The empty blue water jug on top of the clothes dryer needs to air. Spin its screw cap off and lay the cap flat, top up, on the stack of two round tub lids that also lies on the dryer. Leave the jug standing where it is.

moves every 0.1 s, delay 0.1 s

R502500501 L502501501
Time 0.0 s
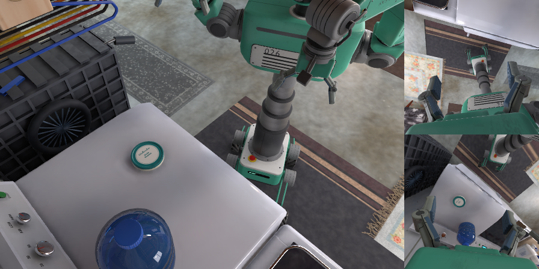C552 R484612443500600500595500468116e464594518 L560636385500600500405500532116e630588434

B502502499
B507507496
R502501500 B514515491
B521523486
B527530482
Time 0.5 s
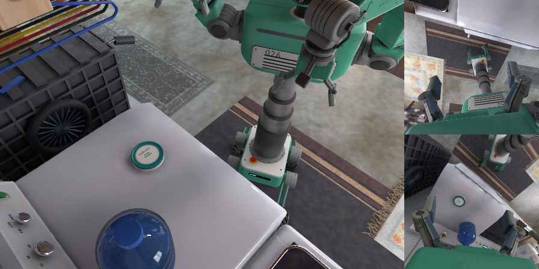C552 R485613441501600500594499466116e466594515 L559635381501600500406501534116e631588430

B533536479
B539541475
B544545472
B547548470
B549551469
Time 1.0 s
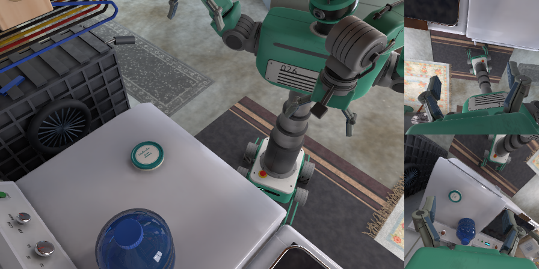C552 R494612427500600500591500460116e480594501 L563635361500600500409500540116e638588404

B550551469
B550551469
B548550469
B546549471
B543545473
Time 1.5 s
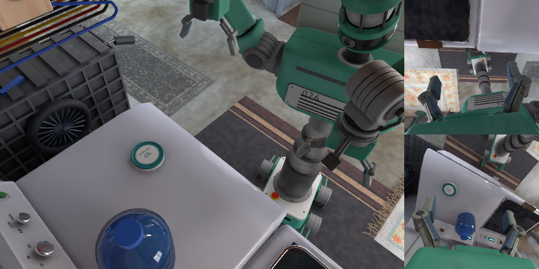C552 R502612403500600500586500449116e496594482 L564636329500600500414500551116e642588367

B539540475
B533535479
B527529483
B520522487
B514515491
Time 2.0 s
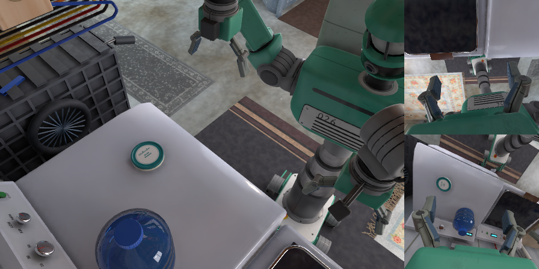C552 R507612386500600500582500442116e507595465 L562636308500600500418500558116e642588338

B507507495
hold
hold
hold
hold
